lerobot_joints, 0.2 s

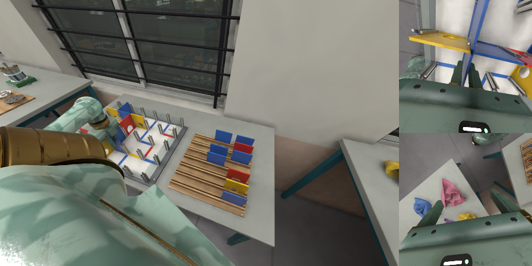R joints 115 -20 68 97 3 154 30, 403 -412 461, 0 0 -100, 0 100 0, 110. L joints 139 135 -126 101 98 -112 -59, 176 627 76, 0 0 -100, 94 34 0, 15. Torso joints 325. Base. Head 41 48. Camera 131 51 592, 51 44 -74, 65 -76 0
{"right_j1.pos": 114.7, "right_j2.pos": -20.1, "right_j3.pos": 67.5, "right_j4.pos": 96.5, "right_j5.pos": 3.0, "right_j6.pos": 154.2, "right_j7.pos": 30.0, "right_grip.pos": 100, "left_j1.pos": 139.2, "left_j2.pos": 134.9, "left_j3.pos": -126.0, "left_j4.pos": 100.8, "left_j5.pos": 98.2, "left_j6.pos": -112.1, "left_j7.pos": -58.6, "left_grip.pos": 13, "t1.pos": 325.4, "forward.pos": 0.0, "left.pos": 0.0, "turn_left.pos": 0.0, "pan.pos": 40.6, "tilt.pos": 47.6}

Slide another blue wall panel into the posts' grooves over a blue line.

{"right_j1.pos": 114.8, "right_j2.pos": -20.1, "right_j3.pos": 67.5, "right_j4.pos": 96.5, "right_j5.pos": 3.0, "right_j6.pos": 154.2, "right_j7.pos": 30.0, "right_grip.pos": 100, "left_j1.pos": 139.2, "left_j2.pos": 135.0, "left_j3.pos": -126.1, "left_j4.pos": 100.8, "left_j5.pos": 98.0, "left_j6.pos": -112.0, "left_j7.pos": -58.7, "left_grip.pos": 26, "t1.pos": 325.3, "forward.pos": 0.0, "left.pos": 0.0, "turn_left.pos": 0.0, "pan.pos": 40.5, "tilt.pos": 47.6}
